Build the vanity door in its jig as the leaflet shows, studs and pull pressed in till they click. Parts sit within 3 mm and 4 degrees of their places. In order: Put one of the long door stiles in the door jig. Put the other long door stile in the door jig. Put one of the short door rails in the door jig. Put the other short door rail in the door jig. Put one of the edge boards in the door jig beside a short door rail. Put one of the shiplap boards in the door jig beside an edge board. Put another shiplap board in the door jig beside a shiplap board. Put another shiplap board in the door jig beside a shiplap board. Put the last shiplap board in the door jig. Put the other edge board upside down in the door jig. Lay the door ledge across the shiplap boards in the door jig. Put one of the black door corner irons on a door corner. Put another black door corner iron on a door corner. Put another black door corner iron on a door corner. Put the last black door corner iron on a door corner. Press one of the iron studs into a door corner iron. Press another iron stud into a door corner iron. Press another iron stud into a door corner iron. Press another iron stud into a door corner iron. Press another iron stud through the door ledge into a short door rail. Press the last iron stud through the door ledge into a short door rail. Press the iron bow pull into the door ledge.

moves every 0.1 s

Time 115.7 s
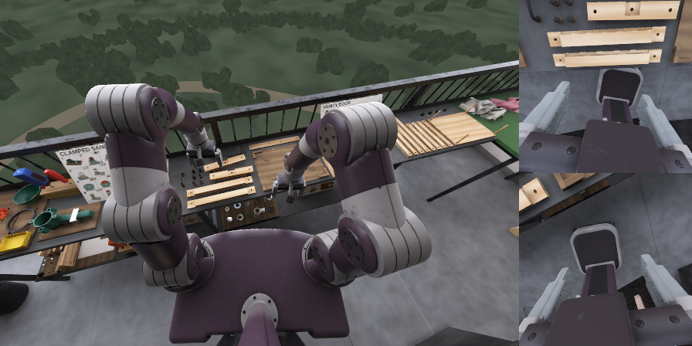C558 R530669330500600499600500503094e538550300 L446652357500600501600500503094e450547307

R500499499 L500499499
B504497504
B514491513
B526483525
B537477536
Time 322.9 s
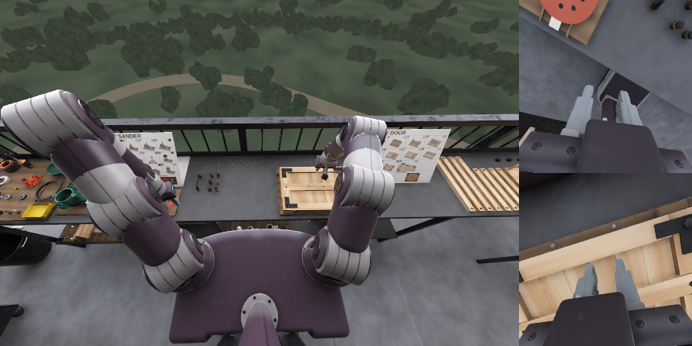C558 R580698380508597524600493496027e568583332 L409672320500600500593500537034e421549303

R429500482492470499500
R429500483493469499500
R429500482493467499500
R431500482493468498500
R430500482493468498500
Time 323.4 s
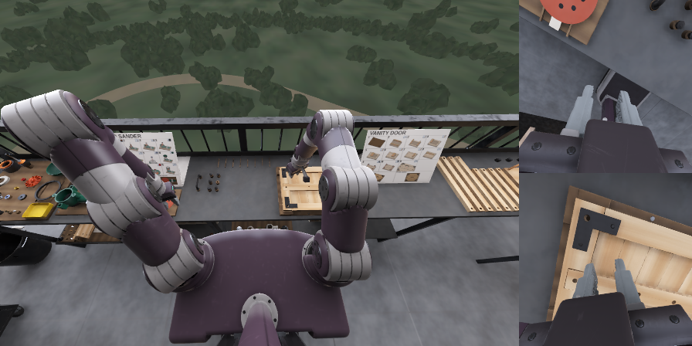C558 R543698371501599513585492553027e546578333 L409672320500600500593500537034e422549303

R431500482493469499500
R432500482493471499500
R432500483494473499500
R432499483495475500500
R440499484496480500500
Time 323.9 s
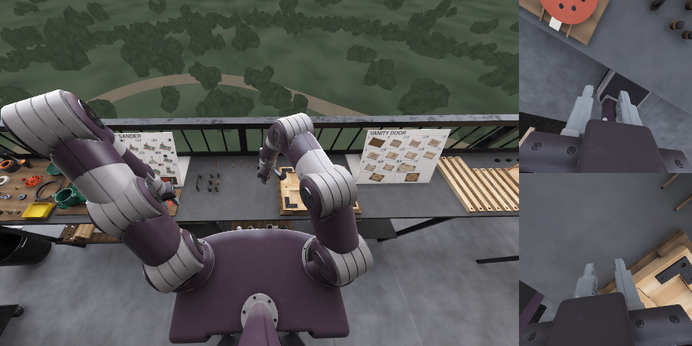C558 R507698362500600503548498587027e522580330 L409672320500600500593500537034e422549303

R449499486497485500500
R464499490498490500500
R478500494498495501500
R489500496499498501500
hold
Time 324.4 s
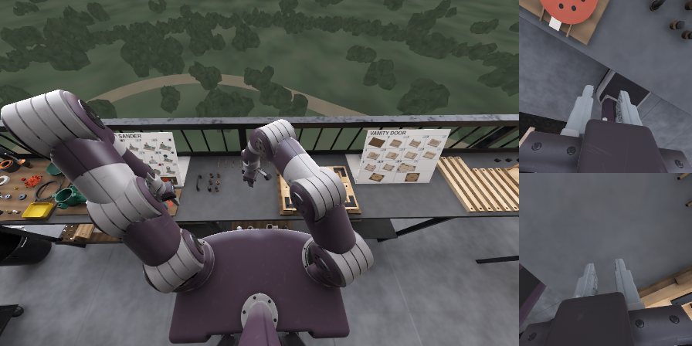C558 R493698359501600500537500593027e512582326 L409672320500600500593500537034e422549303

R500499499
hold
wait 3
R502499500
hold
hold
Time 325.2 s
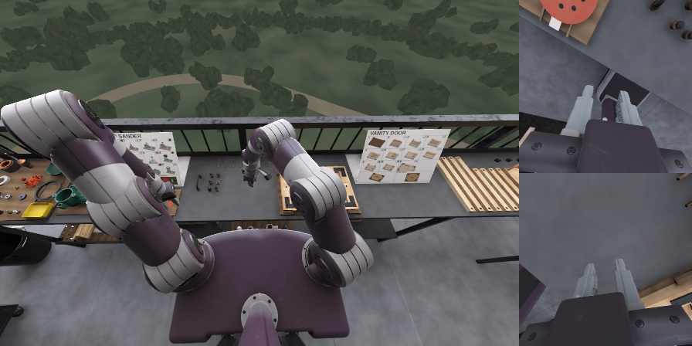C558 R493698359500600500537500593027e512582326 L409672320500600500593500537034e422549303

hold
B500504500
B500513500
B499525500
B499537501
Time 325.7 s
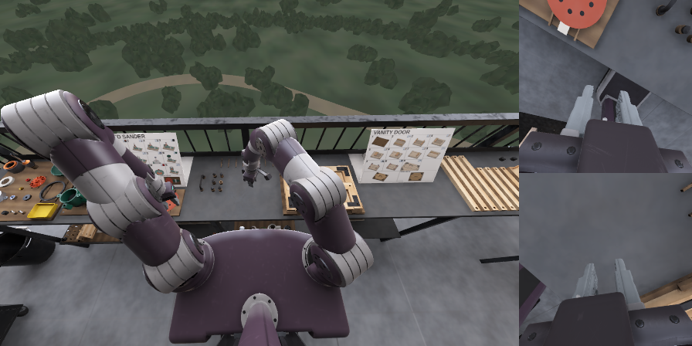C558 R492698359500600500537501593027e512582326 L408672320499600500593501537034e422549303

B499547501
B499554501
B499557501
B499556500
B499551500
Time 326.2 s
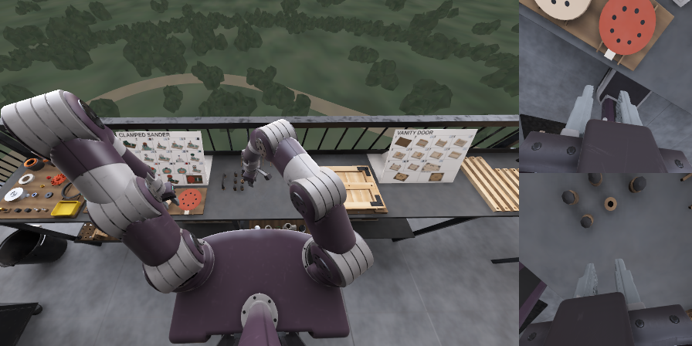C558 R493698359501600500537500593027e516582326 L409673320500600500593500537034e426549303

B499544501
B500534501
B500522500
hold
hold
